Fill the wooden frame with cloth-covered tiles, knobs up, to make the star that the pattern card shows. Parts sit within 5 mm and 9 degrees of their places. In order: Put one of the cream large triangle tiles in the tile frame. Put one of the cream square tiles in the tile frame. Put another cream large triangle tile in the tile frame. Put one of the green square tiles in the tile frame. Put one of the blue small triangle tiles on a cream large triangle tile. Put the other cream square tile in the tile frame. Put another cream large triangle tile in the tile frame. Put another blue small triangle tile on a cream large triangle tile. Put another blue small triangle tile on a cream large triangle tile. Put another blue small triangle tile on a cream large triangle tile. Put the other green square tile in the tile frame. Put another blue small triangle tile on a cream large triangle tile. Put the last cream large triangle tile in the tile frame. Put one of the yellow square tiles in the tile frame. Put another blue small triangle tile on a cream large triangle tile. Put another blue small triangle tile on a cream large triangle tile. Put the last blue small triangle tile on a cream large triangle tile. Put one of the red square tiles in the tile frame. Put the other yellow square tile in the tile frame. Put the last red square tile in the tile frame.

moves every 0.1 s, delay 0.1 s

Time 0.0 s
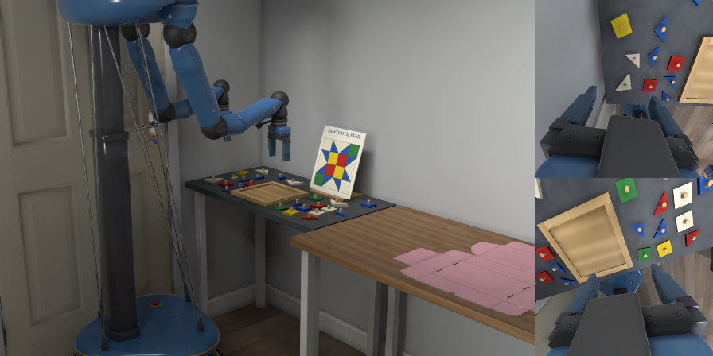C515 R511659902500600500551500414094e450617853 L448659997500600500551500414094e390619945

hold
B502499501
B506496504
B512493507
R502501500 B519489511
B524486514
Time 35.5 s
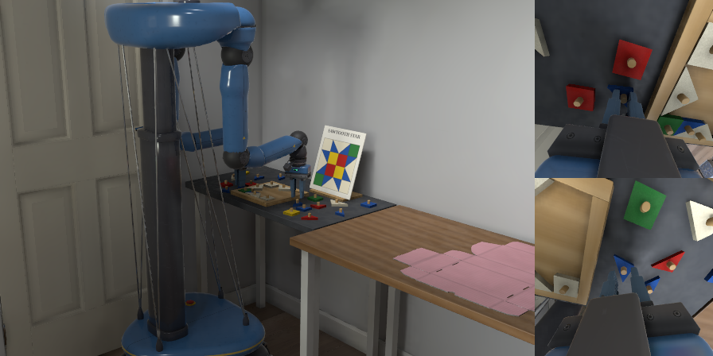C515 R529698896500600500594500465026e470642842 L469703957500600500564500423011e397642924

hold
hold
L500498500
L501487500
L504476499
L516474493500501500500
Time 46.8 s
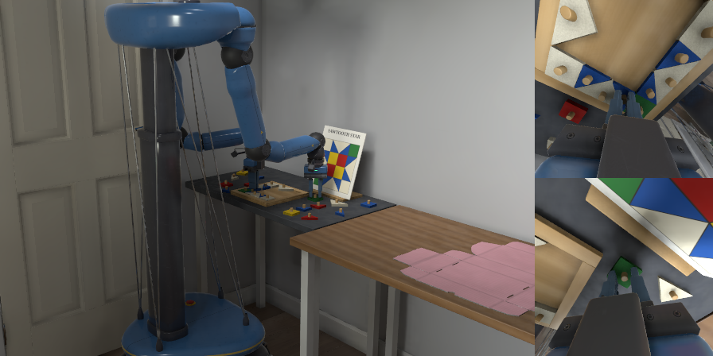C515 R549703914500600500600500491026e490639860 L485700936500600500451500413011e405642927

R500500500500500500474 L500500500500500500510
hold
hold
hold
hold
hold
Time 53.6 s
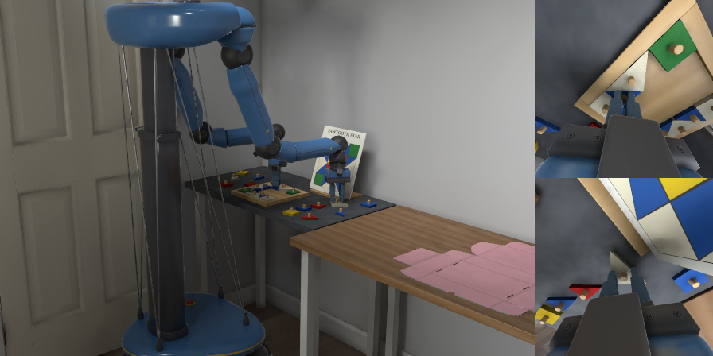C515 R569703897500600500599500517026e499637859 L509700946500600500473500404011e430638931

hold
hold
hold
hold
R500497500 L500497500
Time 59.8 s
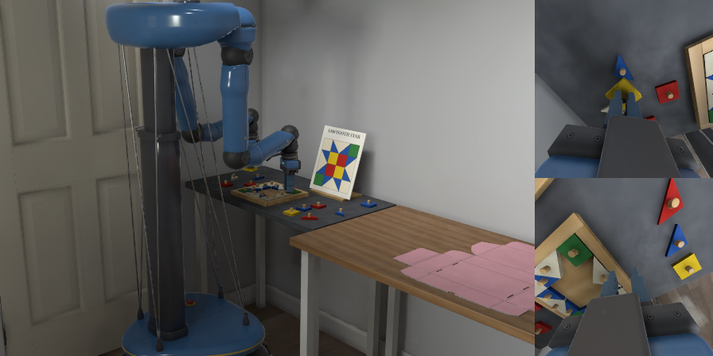C515 R522693901500600500531500405026e469642840 L482691989500600500502500400011e419640939

R511500481500492499500 L518501452500506500500
R511500480499492499500 L518500453500507499500
R512500481499491500500 L518500453499507499500
R512499481500491500500 L518500453499506500500
R511499481500491500500 L518500453499506500500
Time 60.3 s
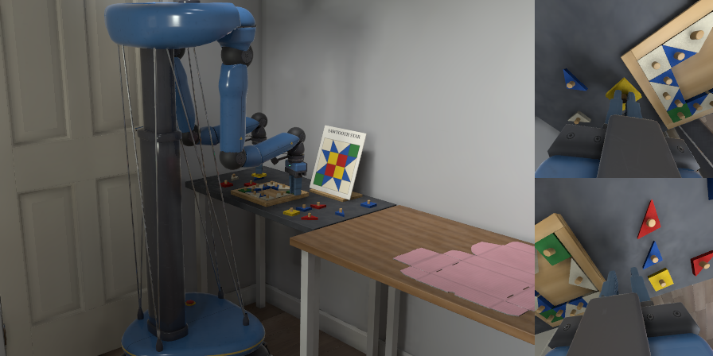C515 R528693891500600500545500411026e467642839 L491691965500600501490501400011e418641933

R511501481500492500500 L518500454499506500500
R511504481499492500500 L518501455500506500500
R510507483499491499500 L517503458500506499500
R508509487500492499500 L511510473499505499500
R506510490500494500500 L504514488499503500500
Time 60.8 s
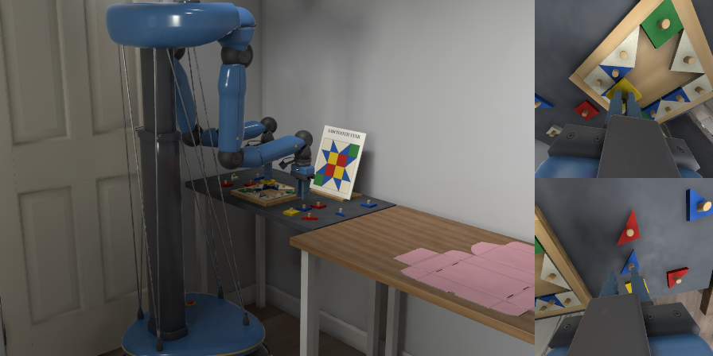C515 R534695881500600500560500420026e465642840 L501692940500600501479501402011e422640929

R503506495 L501510497
hold
R500500500
hold
hold
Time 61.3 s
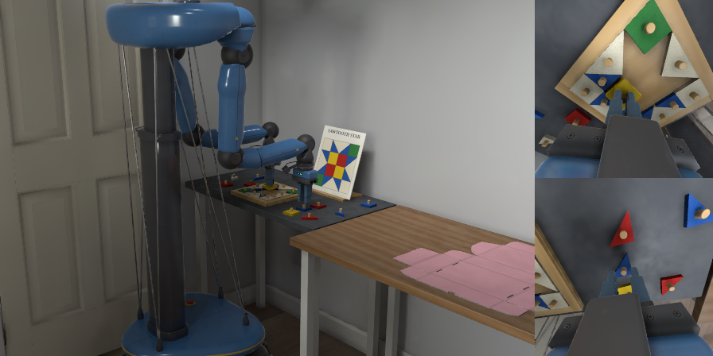C515 R535698878500600500564500423026e465642840 L502696937500600500476500403011e422640928

hold
R499502500 L501503500
R499505500 L502506501
R499508500 L501507502
R499510500 L500506503
R500508500 L500504502
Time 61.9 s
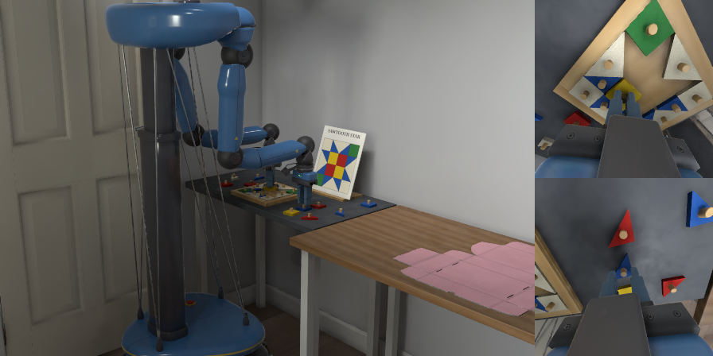C515 R535701878500600500564500423026e465642840 L502699937500600500476500403011e423640929

R500506500 L500503501
hold
hold
R500500500500499500474 L500500500500501500510
hold
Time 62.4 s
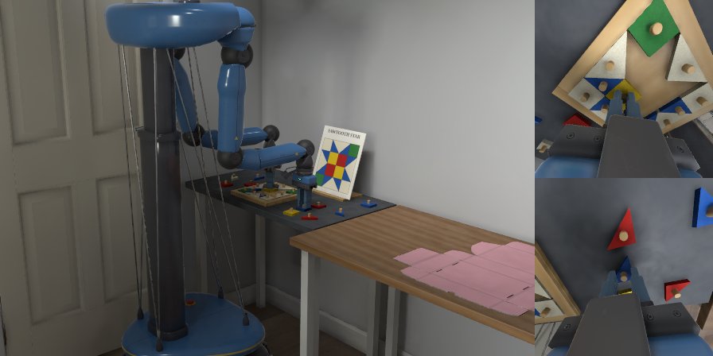C515 R535703878500600500564500423026e465642840 L502700938500600500476500403011e423640929

L500500500500500500500
hold
hold
hold
R500498500 L500498500
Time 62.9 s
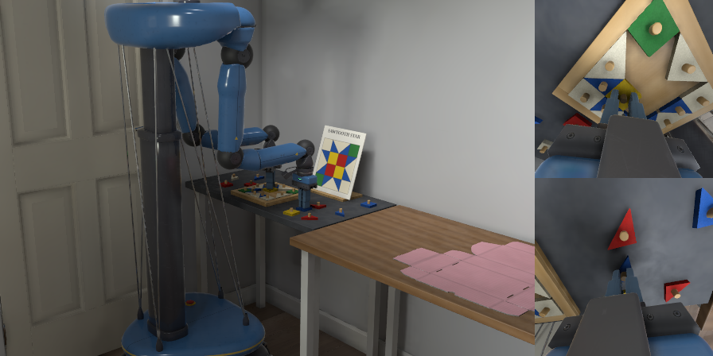C515 R535703878500600500565500424011e465642840 L502700938500600500476500403021e423640929

R500487501 L499487501500499500500
R498476504500501500500 L498478504500498500505
R493474519500502500500 L495484519500493500500
R489478535500502500500 L492494535500487500500
R486487545500502500500 L489499546500485500500
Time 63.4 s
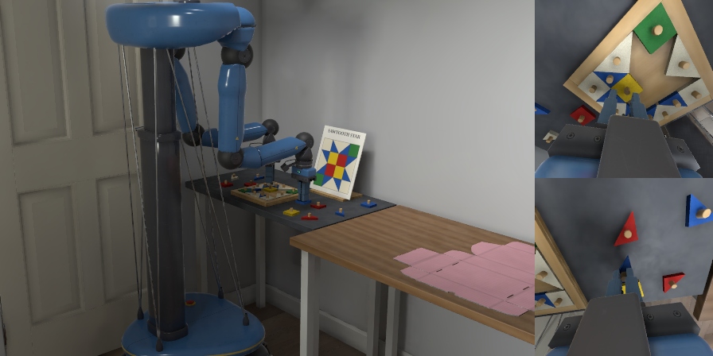C515 R534695882500600500563500423011e466642840 L501693941500600500481500402026e423640929

R485495550500502500500 L488500550500485500500
R484499551500502501500 L488500550500485500500
R484500550501502501500 L488500550501485500500
R484500550501502501500 L488500550501485500500
R484501550501503500500 L488500549500485500500
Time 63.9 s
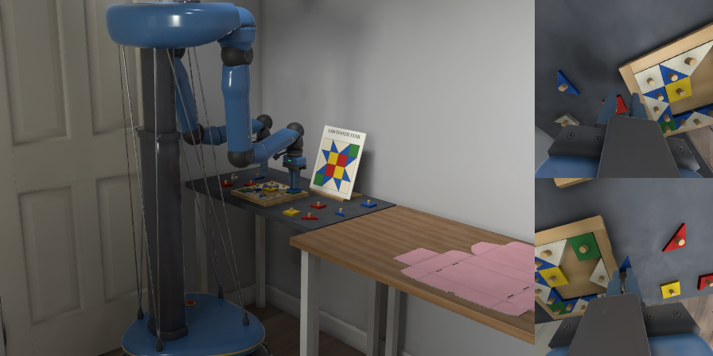C515 R526691908500600499560499420011e475642847 L495693968500600500510500401026e422640935

R485502549 L488503548500485500500
R486504544501502501500 L489507545501485501500
R491509529 L491509536501487501500
R496514513500501500500 L494510525501490500500
R499510504 L497506512501494500500
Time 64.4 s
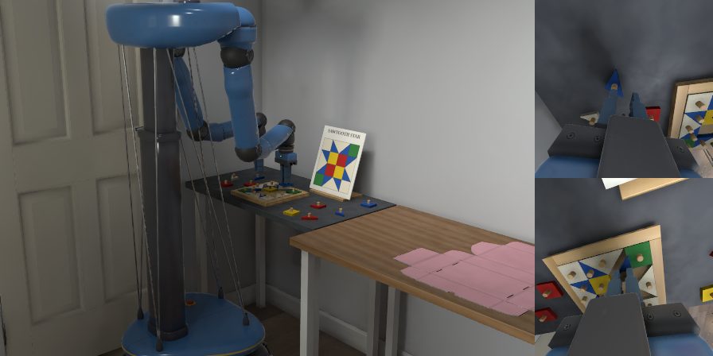C515 R518693932500600500557500418011e481640861 L489696993500600499537499407026e426638944

L499501503
hold
hold
R500504500 L500502500
R500507500 L501505500
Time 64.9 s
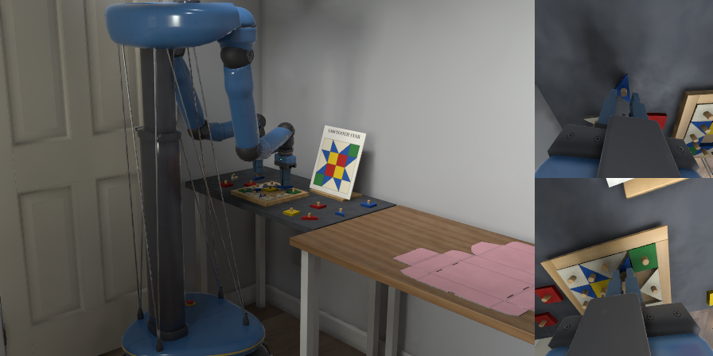C515 R518696933500600500557500418011e481640862 L488698996500600500542500409026e426637946

R501507500 L501508500
R503506500 L500509500
R503504500 L500508500
R502503500 L500506500
hold
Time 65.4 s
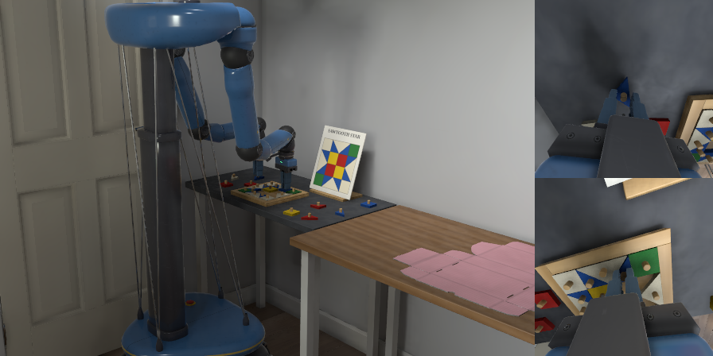C515 R519700933500600500557500418011e482640862 L488702997500600500542500409026e427637946

L500501500
R500499500500500500510 L500500500500500499474
hold
hold
hold
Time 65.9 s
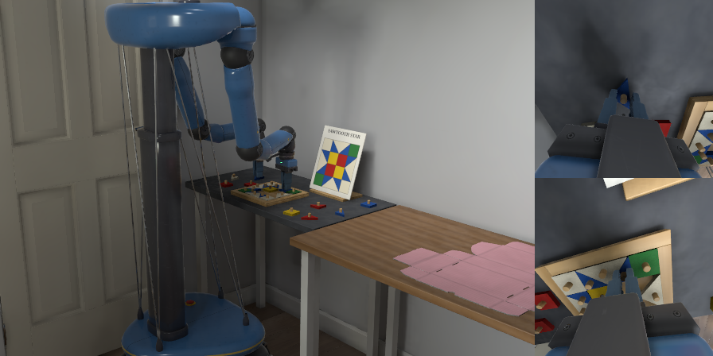C515 R519700933500600500557500418011e482640862 L488703997500600500542500409026e427637946

R500500500
hold
R500498500 L500498499
R500487499 L500487499
R502478496500499500505 L501476496500502500500
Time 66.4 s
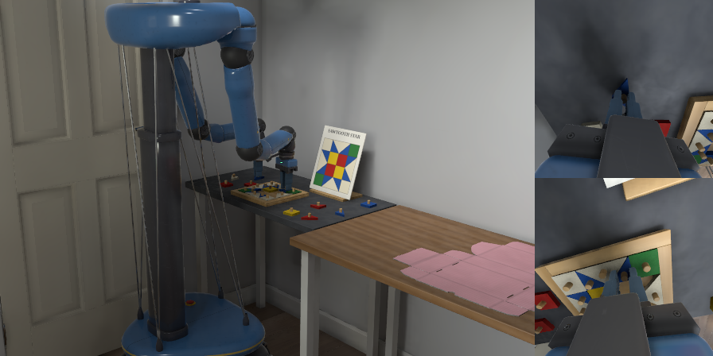C515 R519700933500600500557500418021e482640862 L488703996500600500542500409011e426637946

R512484484500497500500 L506474481500507501500
R522494470500495500500 L513478465500512501500
R528499461500494500500 L517487456500514500500
R531500458500494500500 L518496453500515500500
R532500458500494500500 L519500452499515500500
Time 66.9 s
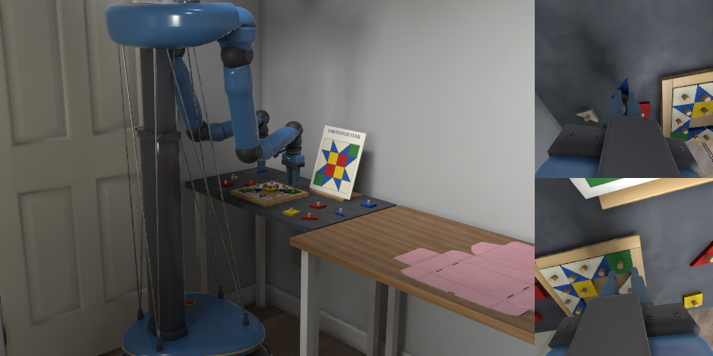C515 R527693922500600500562500422026e481641857 L493691983500600501527501404011e426638941

R532500458500494500500 L519500452499514500500
R532500459499494499500 L518500452499514500500
R532501458499495499500 L518500452499514500500
R532500457499495500500 L519500452500514500500
R532500457499494500500 L519500452500515500500
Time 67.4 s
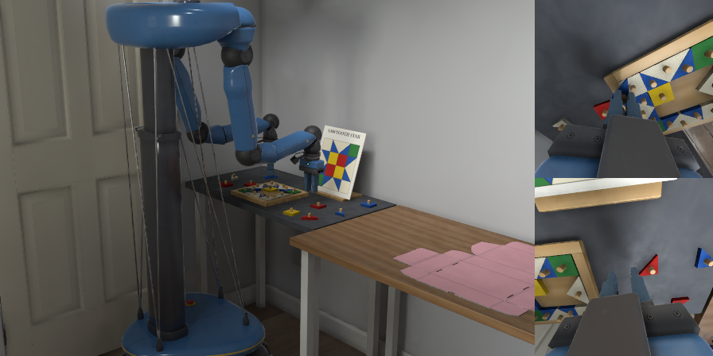C515 R547693896500600501571501430026e482642850 L504691954500600500497500400011e428639932

R532500458500494499500 L519500451499515500500
R532500458500494499500 L518500452499514499500
R531503459499494499500 L518500454499514499500
R529507462499494500500 L516503458499514500500
R524509470499495500500 L511509472500510500500
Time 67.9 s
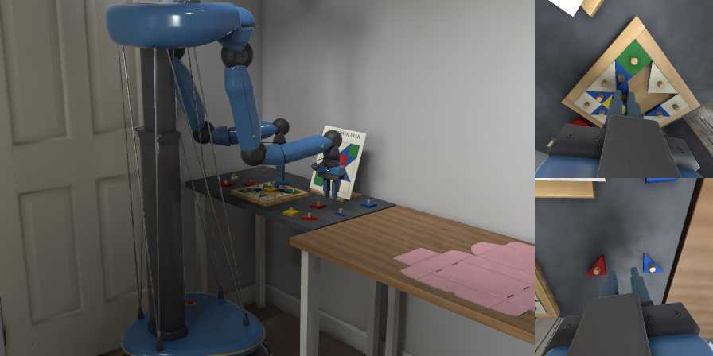C515 R563694875500600501578501438026e487641849 L514692930500600500472500404011e434637927

R517510479499496499500 L505515488500506500500
R509507490 L501510497
R502501498 L499503500
R500499500
hold
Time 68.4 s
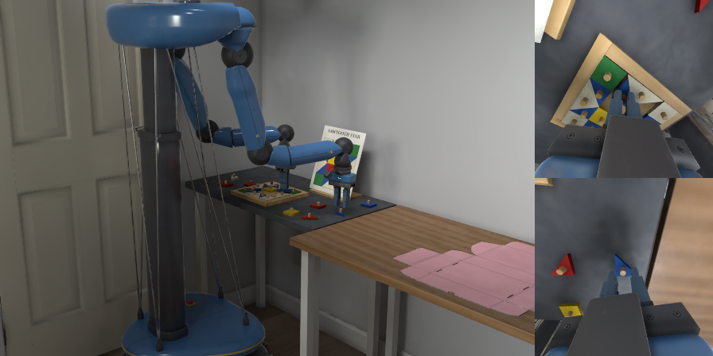C515 R570698865500600500582500442026e492640848 L517696922500600500462500408011e437636925

hold
hold
hold
R501500500
hold
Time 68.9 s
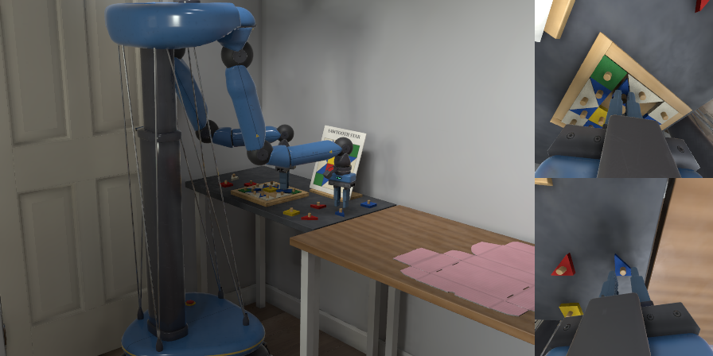C515 R570698865500600500582500442026e492640848 L517696922500600500462500408011e437636925

hold
hold
R499502500 L501503501500501500500
R498505501 L501506501
R498508501 L503507499
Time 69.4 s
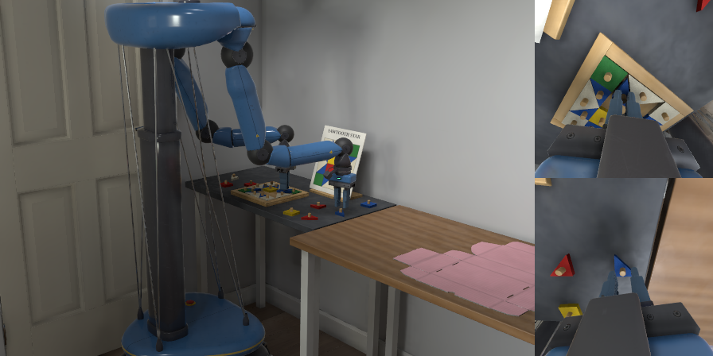C515 R570699865500600500582500442026e492640848 L517697922500600500461500408011e437636925

R499509500 L504506498
R500508500 L503504498
R500506500 L502502499
R500504500
R500501500
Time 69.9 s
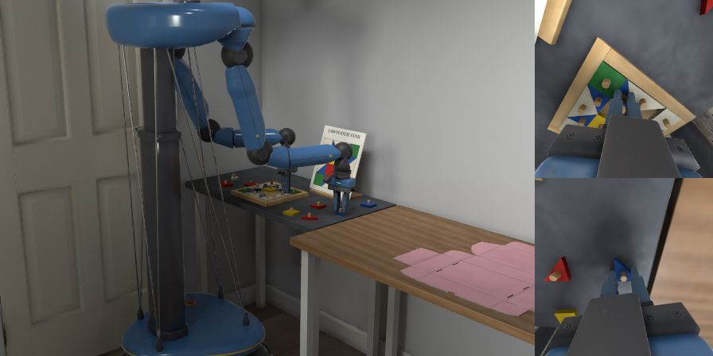C515 R570703865500600500582500442026e492640848 L519700922500600500461500408011e439635925

hold
R500499500500500500474 L500500500500501500510
hold
hold
hold
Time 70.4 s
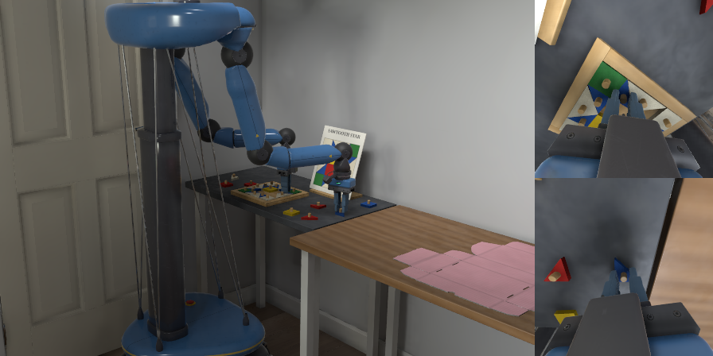C515 R570703865500600500582500442011e492640848 L519700922500600500460500408021e439635925

hold
hold
R500498500 L499498500
R499487500 L499487500500499500500
R496476502 L498478502500499500505
R483474512 L491483511500498500500
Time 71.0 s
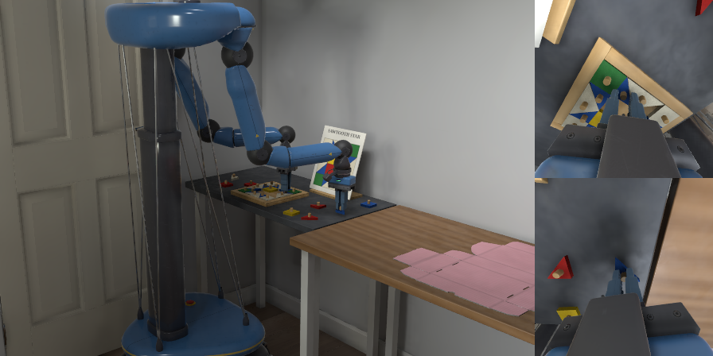C515 R570699865500600500582500442011e492640848 L518696922500600500461500408021e439635925

R470478522500501500500 L483494520500496500500
R462487528 L478500526500494500500
R458495531500501501500 L477500528500494500500
R457499531500501501500 L477500528500495500500
R458501531501502501500 L477500528500495500500
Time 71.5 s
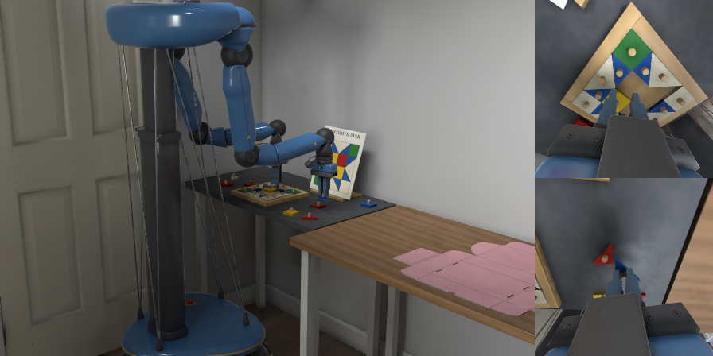C515 R552691879501600499581499441011e480642847 L508693934500600500469500405026e430638928

R458501531 L477500528500495500500
R457501531 L476500528500495501500
R457500532500501500500 L476500528501495501500
R457500532500502500500 L477500528501494500500
R457501531501502501500 L477500528500494500500
